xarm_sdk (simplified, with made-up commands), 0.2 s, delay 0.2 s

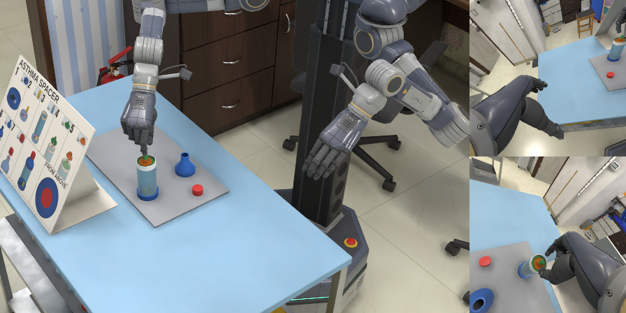R 635 -113 166, 1 5 -100, 89 45 3, 17, tips 15 24 124, 16 69 126, 7 45 65, -10 41 58, -21 40 53. L 456 288 229, -1 -27 -96, -100 0 1, 96, tips 15 12 123, 21 -106 124, 4 -106 125, -13 -107 122, -28 -104 102. Base. Camera 1625 888 1251, -63 -46 -62, -61 79 4
right.set_servo_cartesian([634.6, -112.9, 166.0, 178.0, -2.2, 117.0])
right.set_gripper_position(154)
right.move_thumb(15.2, 24.4, 124.4)
right.move_index(15.7, 68.8, 125.9)
right.move_middle(6.8, 44.9, 64.7)
right.move_ring(-10.1, 41.2, 58.1)
right.move_little(-21.5, 39.7, 53.0)
left.set_servo_cartesian([456.4, 288.1, 229.3, 179.7, -15.8, -90.1])
left.set_gripper_position(850)
left.move_thumb(15.1, 12.0, 123.1)
left.move_index(21.1, -105.7, 124.2)
left.move_middle(4.0, -106.2, 125.3)
left.move_ring(-12.5, -106.9, 121.5)
left.move_little(-28.1, -104.4, 102.2)
base.move(0.0, 0.0, 0.0)

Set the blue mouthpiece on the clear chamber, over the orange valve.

right.set_servo_cartesian([565.6, -107.0, 144.6, 178.7, -0.8, 126.3])
right.set_gripper_position(160)
right.move_thumb(15.4, 23.6, 124.4)
right.move_index(14.7, 69.4, 125.9)
right.move_middle(6.3, 43.1, 72.5)
right.move_ring(-10.0, 40.4, 63.3)
right.move_little(-21.2, 39.0, 57.6)
left.set_servo_cartesian([501.2, 208.6, 195.8, 180.0, -27.3, -90.3])
